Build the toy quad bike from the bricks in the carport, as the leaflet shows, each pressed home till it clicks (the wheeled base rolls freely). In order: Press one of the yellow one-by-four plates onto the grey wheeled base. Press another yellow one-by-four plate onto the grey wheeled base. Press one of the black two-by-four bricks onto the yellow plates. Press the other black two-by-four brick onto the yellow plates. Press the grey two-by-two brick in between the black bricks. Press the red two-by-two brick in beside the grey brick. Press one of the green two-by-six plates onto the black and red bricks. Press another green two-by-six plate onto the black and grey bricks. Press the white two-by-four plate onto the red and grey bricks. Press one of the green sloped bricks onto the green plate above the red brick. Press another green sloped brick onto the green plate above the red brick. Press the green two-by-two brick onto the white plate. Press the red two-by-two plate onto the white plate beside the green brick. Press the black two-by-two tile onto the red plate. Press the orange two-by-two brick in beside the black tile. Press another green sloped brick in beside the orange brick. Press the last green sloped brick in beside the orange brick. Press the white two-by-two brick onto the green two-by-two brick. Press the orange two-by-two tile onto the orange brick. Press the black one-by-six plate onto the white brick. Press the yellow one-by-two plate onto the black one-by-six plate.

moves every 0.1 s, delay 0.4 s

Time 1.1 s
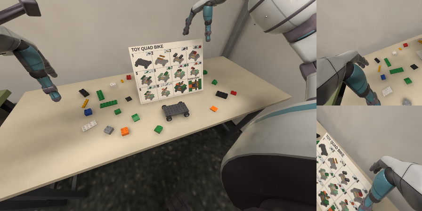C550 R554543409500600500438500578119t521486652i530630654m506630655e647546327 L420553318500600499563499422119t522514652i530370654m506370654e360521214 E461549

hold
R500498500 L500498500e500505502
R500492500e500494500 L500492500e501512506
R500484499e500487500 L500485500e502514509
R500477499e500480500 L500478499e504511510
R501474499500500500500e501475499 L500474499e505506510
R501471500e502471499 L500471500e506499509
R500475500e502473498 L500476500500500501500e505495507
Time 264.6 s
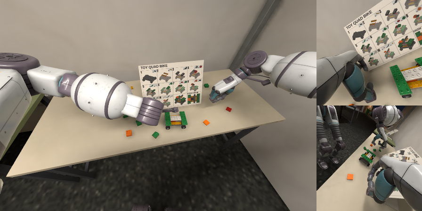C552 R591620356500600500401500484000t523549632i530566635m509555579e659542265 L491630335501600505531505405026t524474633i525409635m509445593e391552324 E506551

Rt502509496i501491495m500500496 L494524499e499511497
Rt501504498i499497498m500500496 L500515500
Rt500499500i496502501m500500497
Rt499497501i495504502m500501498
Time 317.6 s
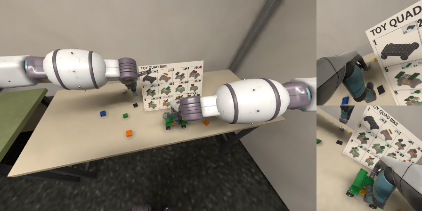C552 R528635337501600497493503600014t524534633i526580636m509556579e639543293 L463621377500600500549500413026t524474633i525410635m509445593e370543311 E506551

hold
R500502500
hold
hold
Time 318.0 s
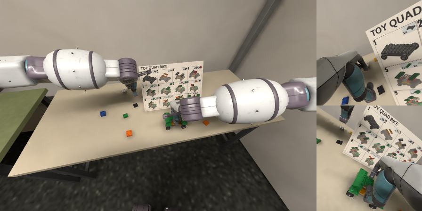C552 R528636337501600498493503600014t524534633i526580636m509556579e638543293 L463621377500600500549500413026t524474633i525410635m509445593e370543311 E506551

R500501500t500509496i502489495
Rt500503499i501496499
Rt500499500i500501500
R500500500
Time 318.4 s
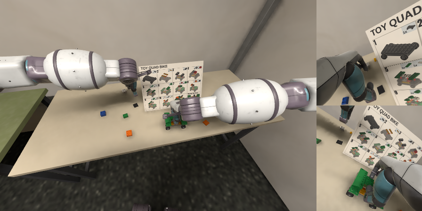C552 R528636337501600498493502600014t524534633i526580636m509556579e638543293 L463621377500600500549500413026t524474633i525410635m509445593e370544311 E506551

R500497500t500499500
R500493500t500499500i500501500
R500491501t500496500i499503500
R500490501501500500500t500494500i499507499m500499504
R499492503503500500500t500496500m500498509
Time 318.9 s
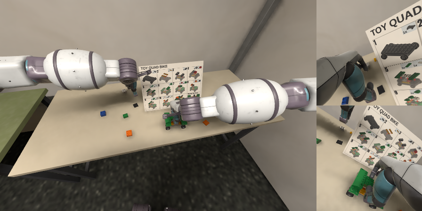C552 R528636337501600497493503600016t524533633i526582636m509556579e638543293 L463621377500600500549500413026t524474633i525410635m509445593e370544311 E506551

R499494505505500501500t500499500m500498509
R499497508507500501500i500501500m500499508e500501500
R499498509507500501500m500500505
R498499509508500500500m500501504
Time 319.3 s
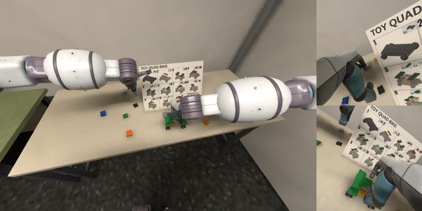C552 R528633337501600498493502600021t524529633i525585636m509556580e639542293 L463621377500600500549500413026t524474633i525410635m509445593e370543311 E506551

R498499508508500500500
R498499507507500501500
R499498506506500501500
R499499504
